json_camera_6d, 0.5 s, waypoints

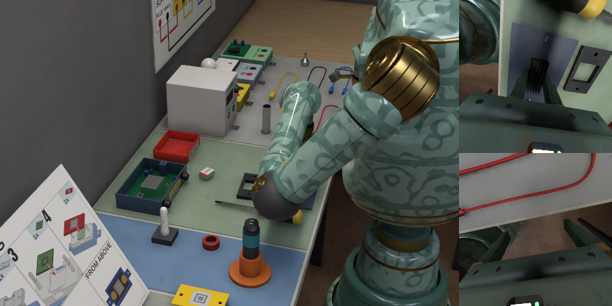R 356 -72 1855, -1 85 52, 27 -50 82, 110. L 152 62 1574, -1 85 52, -96 -14 22, 31. Base. Camera 900, 1 -85 -52
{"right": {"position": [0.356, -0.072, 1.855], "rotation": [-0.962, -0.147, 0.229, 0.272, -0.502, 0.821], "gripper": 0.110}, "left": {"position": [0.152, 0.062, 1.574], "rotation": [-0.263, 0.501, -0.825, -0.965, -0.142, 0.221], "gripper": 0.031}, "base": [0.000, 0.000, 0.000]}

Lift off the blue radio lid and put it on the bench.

{"right": {"position": [0.356, -0.072, 1.855], "rotation": [-0.962, -0.148, 0.229, 0.272, -0.502, 0.821], "gripper": 0.110}, "left": {"position": [0.151, 0.062, 1.574], "rotation": [-0.261, 0.502, -0.825, -0.965, -0.144, 0.218], "gripper": 0.000}, "base": [0.000, 0.000, 0.000]}
